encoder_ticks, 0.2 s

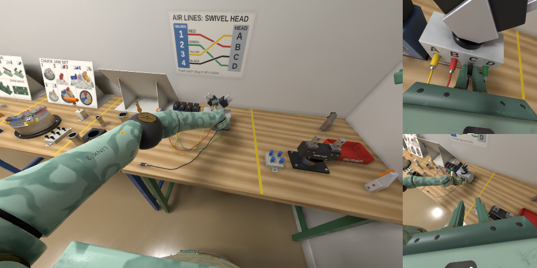R joints 154 84 -114 114 -88 82 -29, 429 -330 1337, 59 49 -64, 64 -77 0, 26. L joints 82 -5 -111 41 -144 47 64, 699 -3 950, 72 -7 -69, -4 -100 5, 13. Torso joints 395. Base. Camera 125 12 1434, 70 10 -71, 14 -99 0
3796,3001,752,3343,1051,2983,1718,26,2982,1991,787,2518,410,2586,2777,13,395,0,0,2048

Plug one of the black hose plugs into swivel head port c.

3790,2997,749,3334,1055,2977,1713,26,2954,1964,826,2416,468,2514,2717,0,395,0,0,2048
